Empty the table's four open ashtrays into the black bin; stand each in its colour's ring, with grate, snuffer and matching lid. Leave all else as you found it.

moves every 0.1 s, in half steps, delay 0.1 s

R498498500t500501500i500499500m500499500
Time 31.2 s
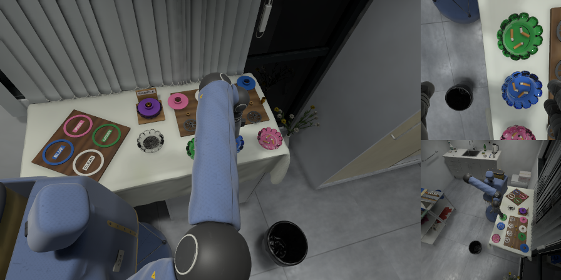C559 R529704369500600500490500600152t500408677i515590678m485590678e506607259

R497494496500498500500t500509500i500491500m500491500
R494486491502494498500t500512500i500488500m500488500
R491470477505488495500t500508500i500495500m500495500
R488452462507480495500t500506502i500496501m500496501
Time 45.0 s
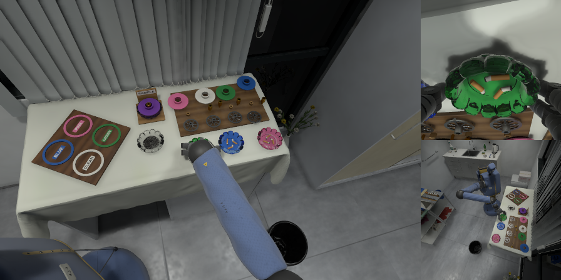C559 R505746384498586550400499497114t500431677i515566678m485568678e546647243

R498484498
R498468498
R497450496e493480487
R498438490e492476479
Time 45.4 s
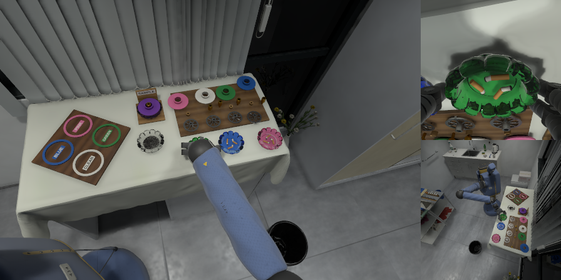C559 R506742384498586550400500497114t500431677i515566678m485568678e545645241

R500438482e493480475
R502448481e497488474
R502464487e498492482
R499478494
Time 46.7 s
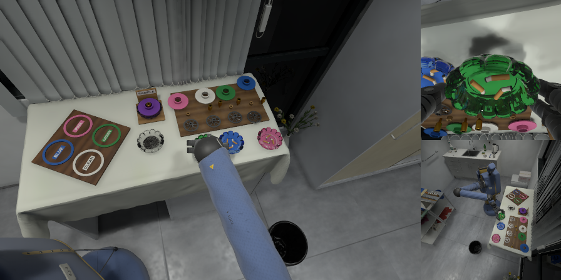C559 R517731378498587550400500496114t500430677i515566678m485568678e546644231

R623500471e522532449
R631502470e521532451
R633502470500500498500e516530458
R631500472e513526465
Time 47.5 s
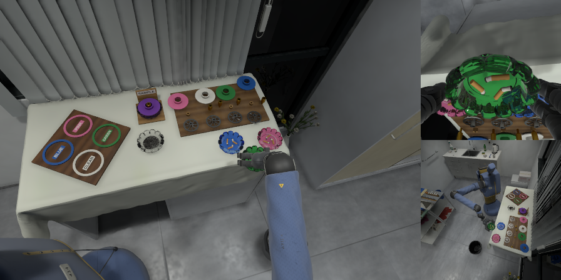C559 R574733366497587550400499494114t500430677i515566678m485568678e553658215

R629500470500498498500e507516505
R629496472e511530514
R629500472
R630512468502498498500
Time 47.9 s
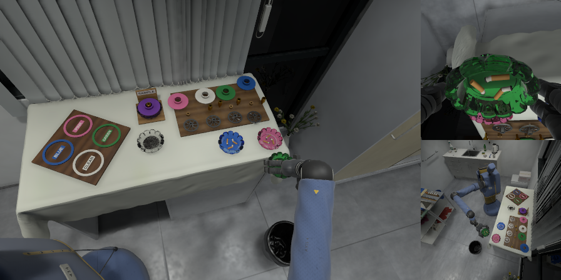C559 R602735360496587550400499492114t500430677i515566678m485568678e555662217

R627520462501496496500
R613540453500492492500e515544524
R597562446500486490500e517552513
R575586438502482487500e517552493
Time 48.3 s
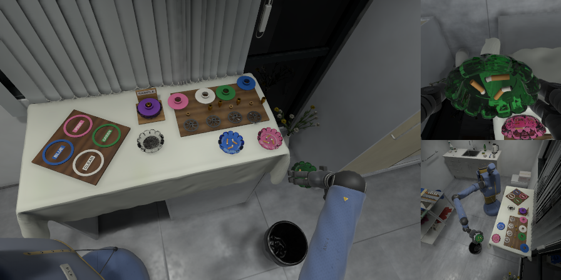C559 R626744350495587550401503485114t500430677i515566678m485568678e558669221

R556598434503478485500e520564476
R539604431503474483500e520572466
R531608433501474484500e516564466
R528610433501474484500e513556471
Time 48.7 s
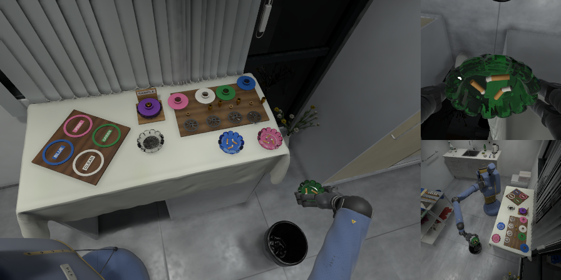C559 R637767336495586550406513468114t500430677i515566678m485568678e561681214

R528612433501474485500e509552476
R529610433503474485500e508552480
R531610431503474485500e507552486
R531610431503474483500
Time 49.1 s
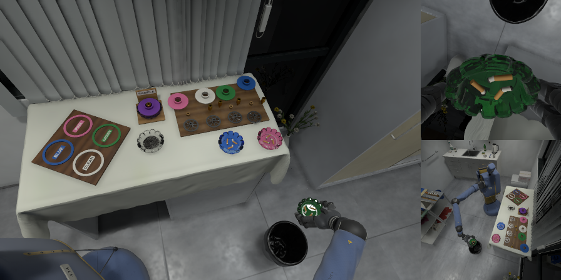C559 R643792322494586550417523450114t500430677i515567678m485568678e563691208

R529610433501476484500
R530612435501478484500
R529614439499480484500
R528616447497488484500
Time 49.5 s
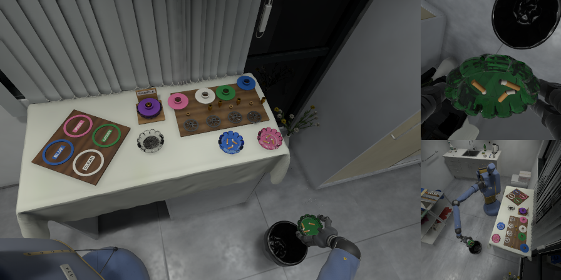C559 R650817308495587549430532437114t500431677i515567678m485568678e564702206

R526618458496498482500
R526624466494508481500e503564516
R526624475492516481500
R524626489490526480500
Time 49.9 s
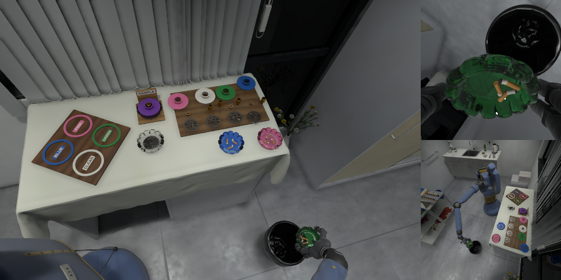C559 R657844301507589545432537437114t500431677i515567678m485568678e564714209

R522628498488534480500
R519626504488538480500
R518620509487536478500
R512600510482528473500
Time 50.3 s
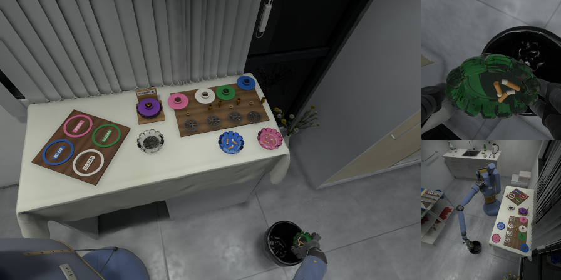C559 R662872300528590533424542450114t500431677i515567678m485568678e563730219

R504576509477516468500e487570568
R494548511467500460500e487558556
R484528513458486455500e488550551
R477514519452476452500e486542552
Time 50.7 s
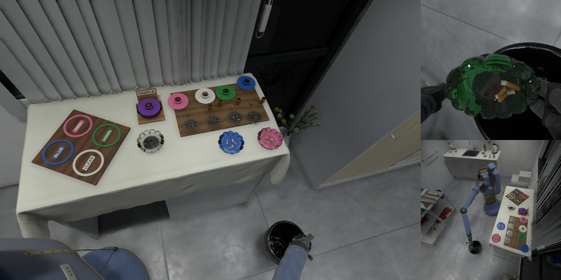C559 R663885302552585513436548441114t500431677i515567678m485568678e561740229

R478510514451472451500e485548550
R476510513451472451500e481546559
R474508513451474449500e477556558
R473500516457480445500e473568550
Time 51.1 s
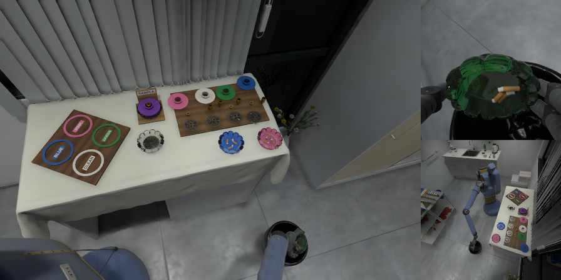C559 R660888304576565500467539414114t500431677i515566678m485568678e558747238

R469496510464486440500e467576551
R467488509471492436500e460578565
R463482509479496435500e451584573
R463480509483498434500
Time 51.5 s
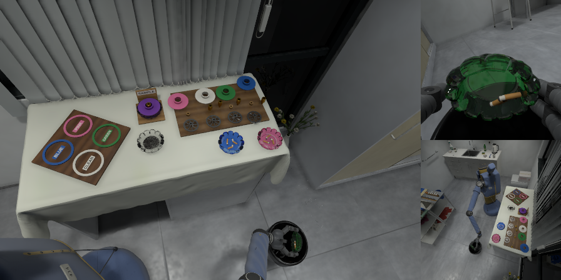C559 R654887305596526495488528405114t500431677i515566678m485569678e552761249

R465478507483498436500
R467480509484498440500
R473482505487498445500
R478486504492500459500
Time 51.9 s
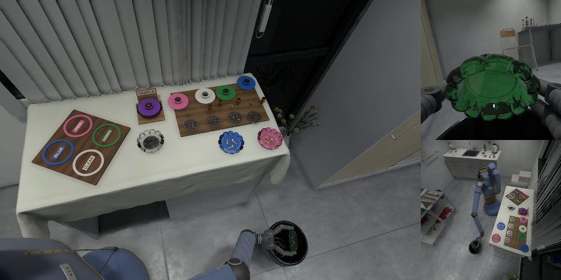C559 R648883307599485497500519402114t500431677i515566678m485569678e538780261

R484488503495500474500
R492488502498500488500
hold
R500492500500500498500
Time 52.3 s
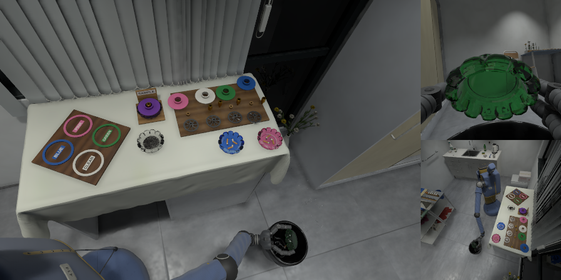C559 R646881307596474497502517401114t500431677i515566678m485569678e532788264

hold
hold
R498494498
hold
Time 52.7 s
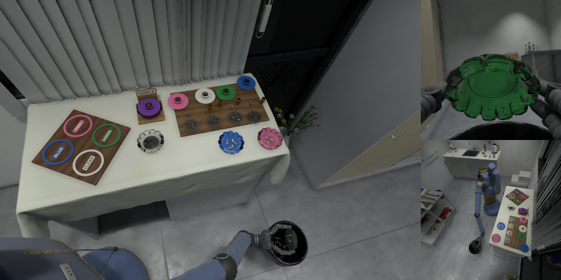C559 R646881307596473498502516401114t500431677i515566678m485569678e532788264

R499492496
hold
hold
hold
R502490500501500506500
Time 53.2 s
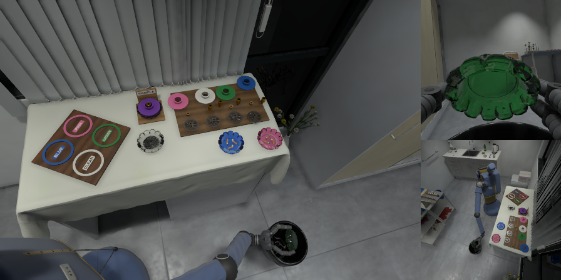C559 R646881307596473498502516401114t500431677i515566678m485569678e532788264

R506482499505500515500
R516468497508502529500
R522462496511502543500
R529452494515502554500
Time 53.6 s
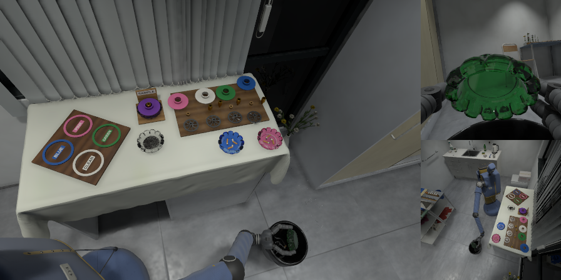C559 R649879307599489496498520402114t500431677i515566678m485569678e545770257

R531448494516502560500
R531440492519500566500
R524436489520498569500e557376377
R520430486522494569500e543390367
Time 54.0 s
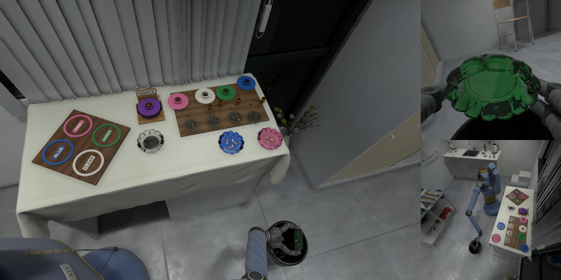C559 R655871305595532496486530405114t500431677i515566678m485569678e560742236

R503424483524488560500e528402366
R484420481527482552500e517410358
R473418477530480547500
R468414474532476547500
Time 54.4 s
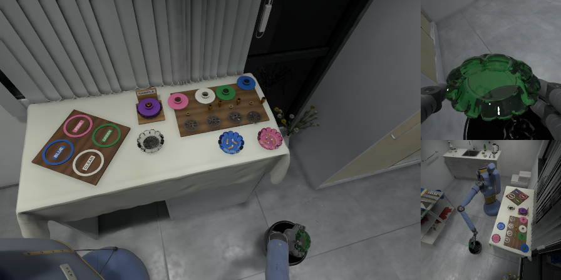C559 R653858302573567513480539410114t500431677i515566678m485569678e564723206

R464410474534474546500
R462408473534472546500
R458404472536472550500e472490381
R455398470539470553500e471506396
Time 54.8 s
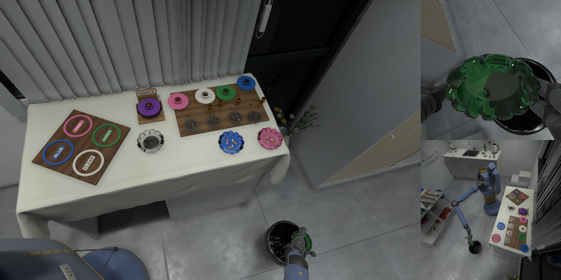C559 R645841298544580541480553417114t500431677i515567678m485569678e559716177

R452390473540472555500e471514418
R442382483538478556500
R433376499531486553500
R427376514524492548500
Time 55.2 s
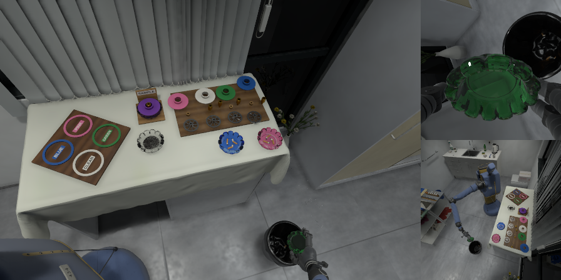C559 R633819294505575566470564430114t500431677i515567678m485569678e554716162

R424380527516498542500
R422384536509504537500
R421386542503510534500
R420386547500512533500
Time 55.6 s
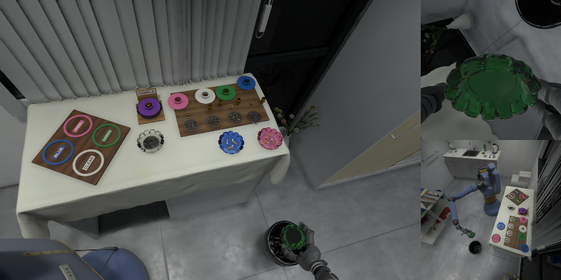C559 R617796300486566573451560437114t500431677i515567678m485569678e552713157

R418386551500512533500
R418388551500512531500
R418388549500514531500
R418386547498514531500
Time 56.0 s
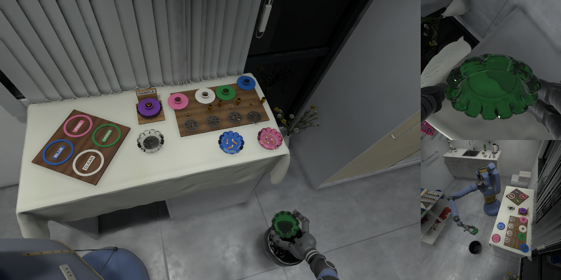C559 R601774311479563575433546443114t500431677i515567678m485569678e551711156

R420388547498512531500
R420390549500512531500
R418392549500512531500e504482511
R416392547500512531500
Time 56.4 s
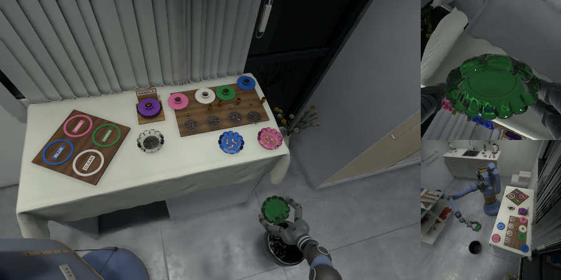C559 R585751321474559577418529450114t500431677i515567678m485569678e552709158

R407386553498512531500
R399394555497510527500
R398418551496506521500
R390430552497502515500
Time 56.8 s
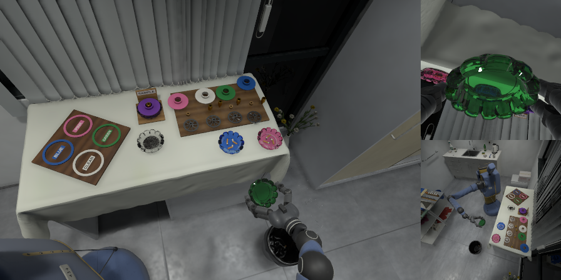C559 R565731332470555578410511457114t500431677i515567678m485569678e554705163

R382442554494498511500e517478544
R376456553493496505500
R374466552492494502500
R369482550491490498500
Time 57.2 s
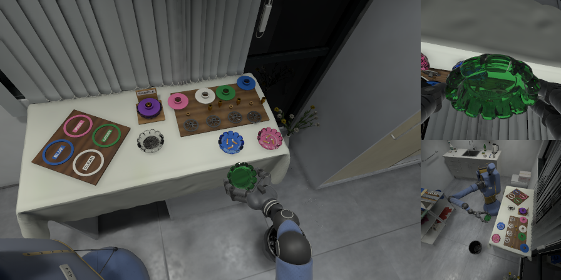C559 R541721343466556575410503456114t500431677i515567678m485569678e558700175

R367488551491488496500
R367494551491486494500e516470591
R369494550490486492500e514464593
R367496551490486492500e510462604
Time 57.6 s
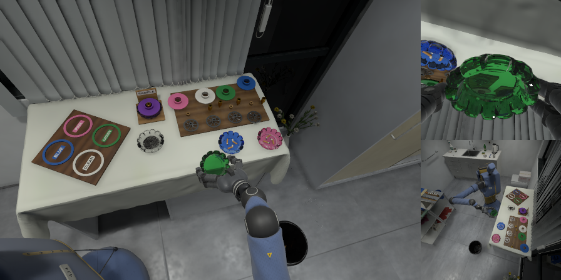C559 R514720354462563568414503449114t500431677i515567678m485569678e562694195

R367496551490488492500e506462611
R367494551491486494500e499460618
R367494551491486494500e494460622
R369496550490488492500e487458627
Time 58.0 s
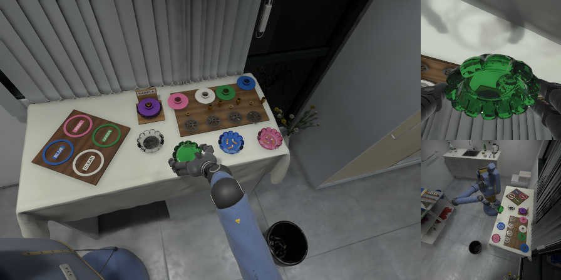C559 R486720365459570559419503441114t500431677i515567678m485569678e562684221

R367496549490488492500e478458633
R367494549490488492500e468454635
R367494551491486494500i500486500m500485501e459456634
R367496551491486494500e449456634
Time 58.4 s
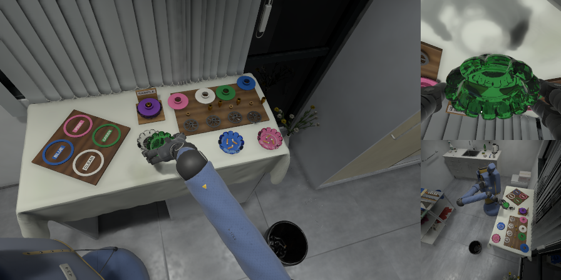C559 R459720376459576550425503434114t500431677i515567678m485569678e555674251

R367496551492488491500e441456632
R367496549492488491500e430456630
R367496549490488492500e423458627
R369496550491488494500e414462623
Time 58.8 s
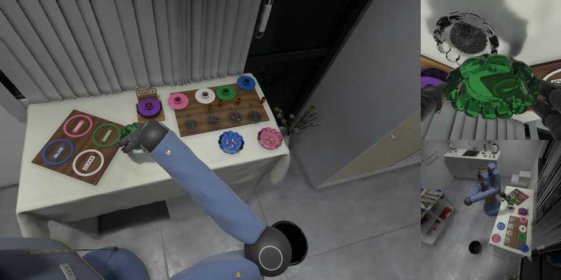C559 R432721387459582541432502427114t500431677i515567678m485569678e539664280

R379496547493488493500e412466611
R396496539493490493500e424474589
R420494528495494497500e438482565
R447494519498496498500e459490541
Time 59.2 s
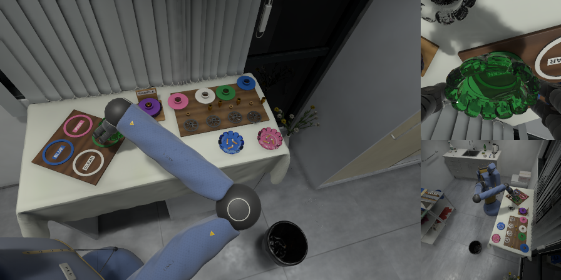C559 R408721397460586532438500422114t500431677i515566678m485569678e522657300

R471494510
R488496502
R498496498500500500500
hold
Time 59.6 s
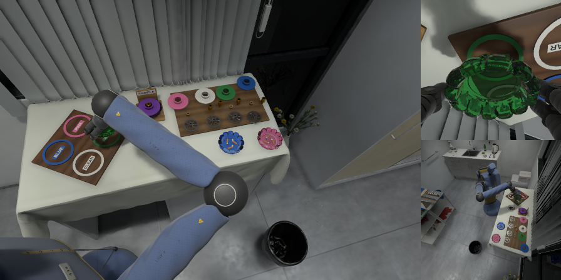C559 R403721399460586531439500421114t500431677i515566678m485569678e519656303

hold
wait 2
R498498500
R496500501
hold
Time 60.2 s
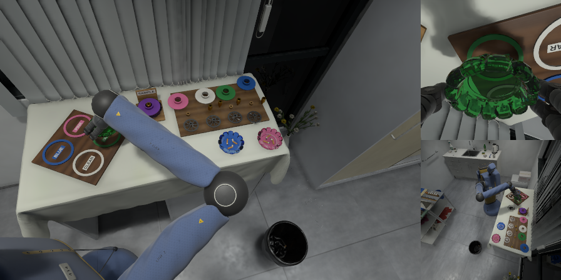C559 R403721399460587530439500421114t500431677i515566678m485569678e519656303

R498496498
hold
R498496498
R494506501
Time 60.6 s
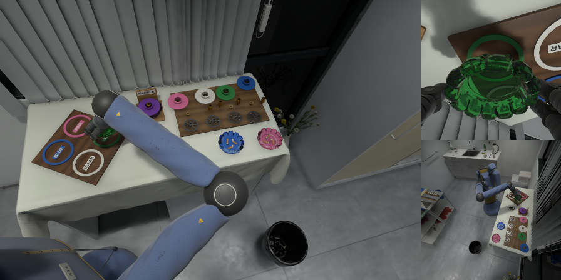C559 R403721399460587530439500421114t500431677i515567678m485569678e519656303

R489518504
R479538508
R473556509
R471568510
